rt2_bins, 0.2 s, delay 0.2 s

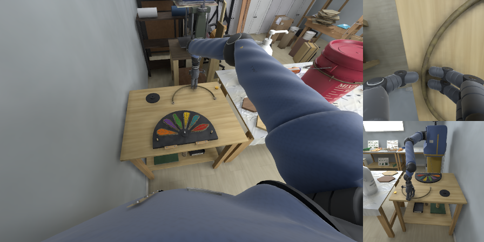R 1048 -181 4, 0 0 -100, -100 10 0, 20, tips 0 -22 159, 15 20 160, -15 20 160. Base. Head -4 54. Camera 133 -9 723, 59 -4 -81, -7 -100 0

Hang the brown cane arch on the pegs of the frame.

0 128 128 131 128 128 128 222 128 128 128 128 128 128 128 128 128 128 128 128 128 128
